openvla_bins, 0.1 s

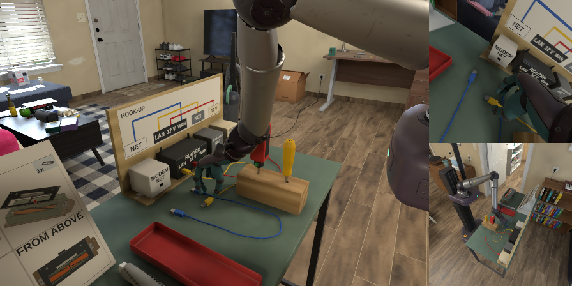R -16 136 793, -5 94 33, -80 -24 55, 29, tips 15 25 125, 24 68 126, 6 69 125, -10 40 66, -21 39 60. Base. Camera 1261, -2 -90 -43

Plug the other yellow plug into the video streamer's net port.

128 131 129 128 128 129 51 128 129 128 128 126 128 128 126 128 128 128 128 128 128 128 128 128 128
